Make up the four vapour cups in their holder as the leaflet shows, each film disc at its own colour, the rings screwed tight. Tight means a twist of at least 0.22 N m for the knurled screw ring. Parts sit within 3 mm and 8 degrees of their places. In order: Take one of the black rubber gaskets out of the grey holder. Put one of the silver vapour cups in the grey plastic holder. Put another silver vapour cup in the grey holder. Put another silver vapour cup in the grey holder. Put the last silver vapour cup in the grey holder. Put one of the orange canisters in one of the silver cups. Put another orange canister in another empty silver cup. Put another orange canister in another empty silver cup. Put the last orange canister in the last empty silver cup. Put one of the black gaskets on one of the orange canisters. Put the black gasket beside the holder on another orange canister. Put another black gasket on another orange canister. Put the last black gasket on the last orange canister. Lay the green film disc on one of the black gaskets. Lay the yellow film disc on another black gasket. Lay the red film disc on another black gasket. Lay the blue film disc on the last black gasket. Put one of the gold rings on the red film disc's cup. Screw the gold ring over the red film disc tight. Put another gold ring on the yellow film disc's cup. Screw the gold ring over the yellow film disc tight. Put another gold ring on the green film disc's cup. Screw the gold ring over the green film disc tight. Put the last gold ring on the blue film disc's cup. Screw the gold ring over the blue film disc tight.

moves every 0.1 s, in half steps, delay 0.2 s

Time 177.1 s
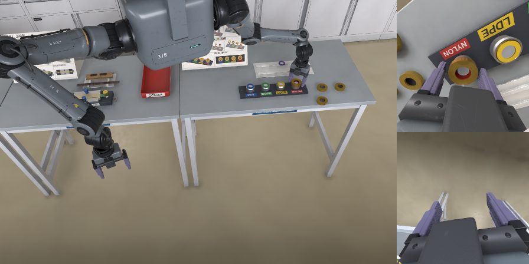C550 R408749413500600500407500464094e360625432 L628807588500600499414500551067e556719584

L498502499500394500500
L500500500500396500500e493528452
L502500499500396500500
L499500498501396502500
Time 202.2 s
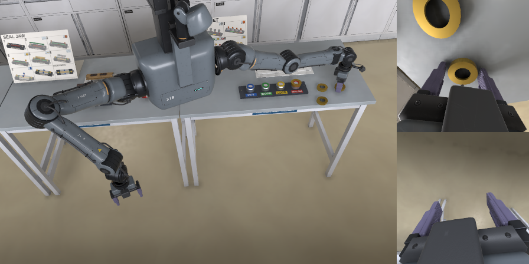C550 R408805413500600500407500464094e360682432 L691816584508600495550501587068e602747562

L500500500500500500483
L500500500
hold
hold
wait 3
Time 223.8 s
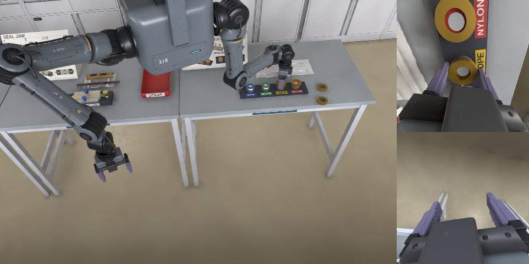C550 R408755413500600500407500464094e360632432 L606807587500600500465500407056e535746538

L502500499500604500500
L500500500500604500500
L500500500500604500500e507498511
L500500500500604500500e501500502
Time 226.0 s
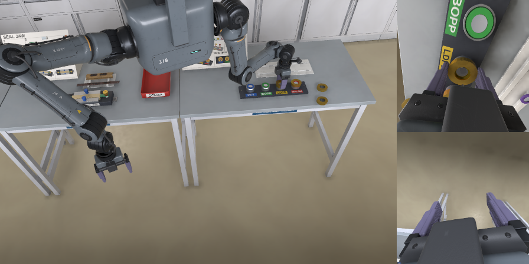C550 R408755413500600500407500464094e360632432 L606807587499600500487500599058e541745544

L500500500500490500500
L500500500500452500500
L500500500500416500500
L500500500502400499500
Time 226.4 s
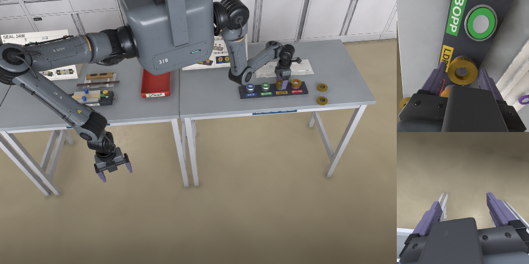C550 R408755413500600500407500464094e360632432 L606807587500600500479500598067e541745543

L500500500502396499500
L500500500500398500500
L499500498500398500500
L500498500502398499500
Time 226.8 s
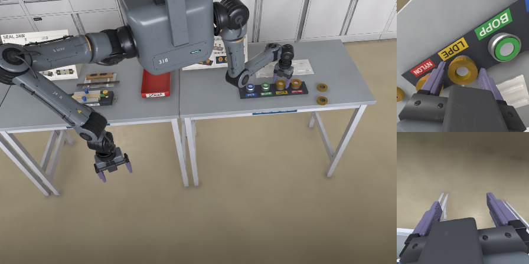C550 R408755413500600500407500464094e360632432 L606807587500600500417500556067e537746540

L500500500502398499500
L500500500502398499500
L500500500500398500500
L500500500500398500500
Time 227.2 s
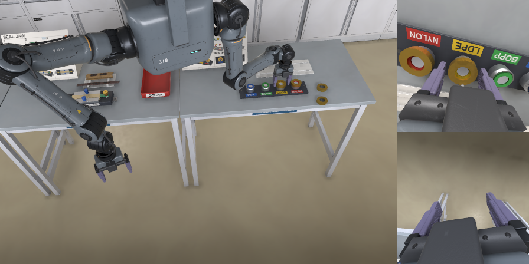C550 R408755413500600500407500464094e360632432 L606807587500600500402500481067e534746537

L500500500500398500500
L500500500502400499500
L500500500500398500500
L500500500500398500500
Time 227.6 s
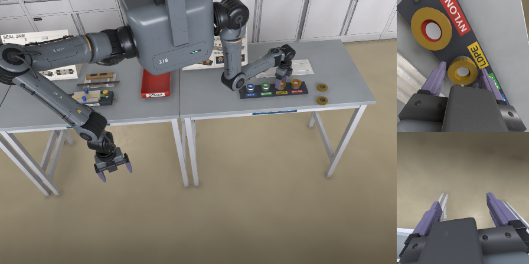C550 R408755413500600500407500464094e360632432 L606807587500600500444500417067e532747536

L502500499500398500500
L500500500500398500500
L500500500500398500500
L500500500501398502500
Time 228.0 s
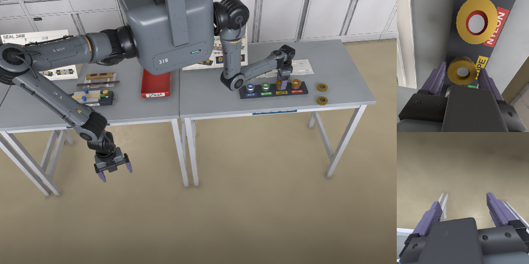C550 R408755413500600500407500464094e360632432 L606807587500600500518500402067e531747536

L499500502501398502500
L501500502500398500500
L502500499500398500500
L502500499500398500500
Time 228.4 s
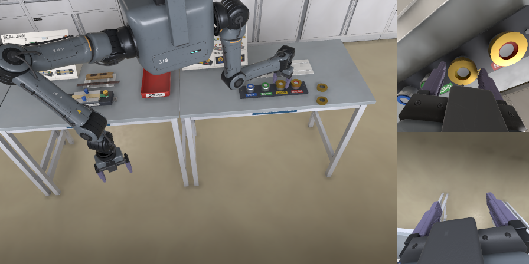C550 R408755413500600500407500464094e360632432 L606807587500600500583500444067e532746538

L500500500500400500500e520498513
L498500501500400500500
L500500500500398500500
L500500500501398502500
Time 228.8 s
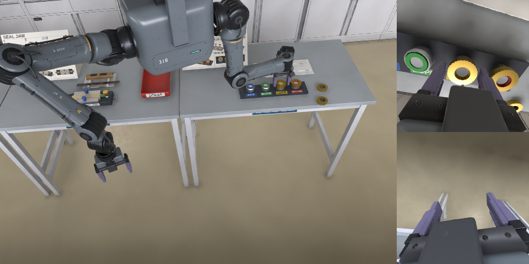C550 R408755413500600500407500464094e360632432 L606807587500600500598500518067e535746540

L500500500501398502500e513498511
L501500502500398500500e503498503
L499500498500398500500e500500500
L499500498500398500500e498500501
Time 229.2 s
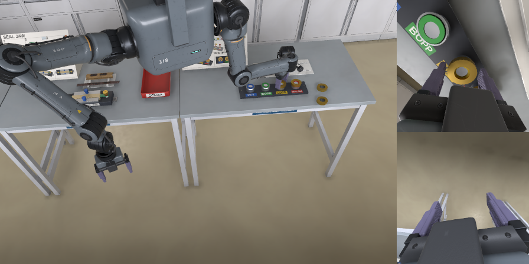C550 R408755413500600500407500464094e360632432 L606807587500600500557500582067e540746542

L500500500500406500500e500500500
L500500500500444500500
hold
hold
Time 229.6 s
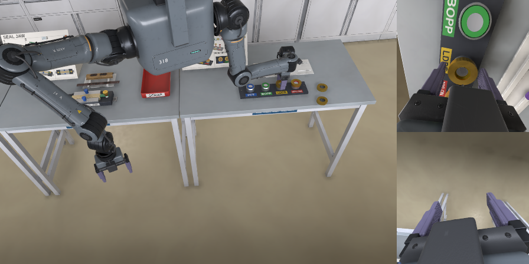C550 R408755413500600500407500464094e360632432 L606807587500600500490500599067e540746542

hold
L500500500500500500478
hold
hold
hold
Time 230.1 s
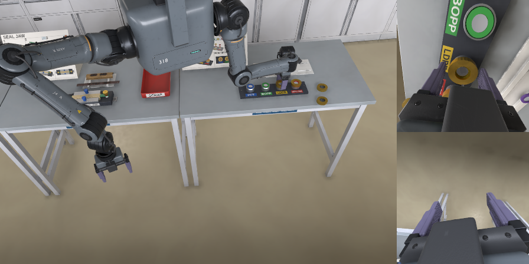C550 R408755413500600500407500464094e360632432 L606807587500600500487500599067e540746542

hold
hold
L500500500500510500500
L500500500500548500500
L500502500500584500500
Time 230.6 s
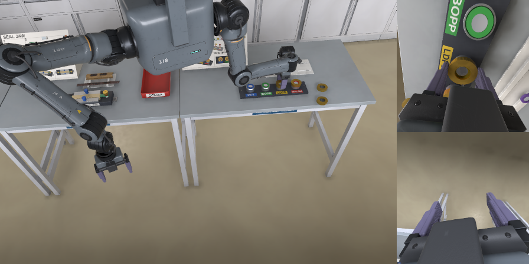C550 R408755413500600500407500464094e360632432 L606807587500600500487500599056e540746542

L500502500500598500500
L500500500500602500500
L500502500500602500500
L500502500500602500500
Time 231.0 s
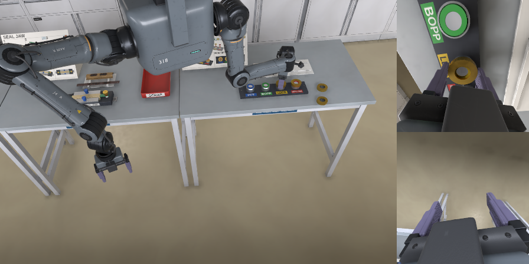C550 R408755413500600500407500464094e360632432 L606807587500600500539500592056e537746541

L500502500502602499500
L500502500502602499500
L501502502500602500500
L501502502500602500500
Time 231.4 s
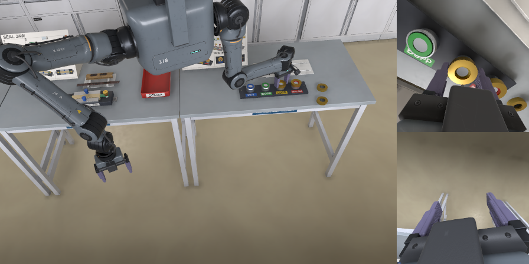C550 R408755413500600500407500464094e360632432 L606807587500600500593500538056e533747539

L501502502500602500500
L501502502500600500500
L502502501500602500500
L502502499500602500500
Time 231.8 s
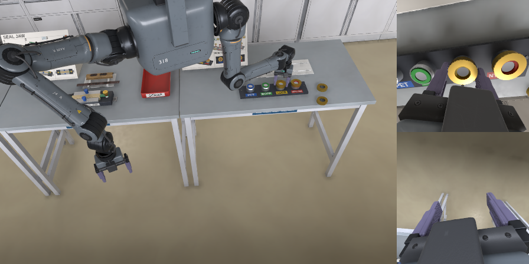C550 R408755413500600500407500464094e360632432 L606807587500600500592500462056e531747537

L502502499500602500500
L502502499499602498500
L502502499499602498500
L502502499500602500500
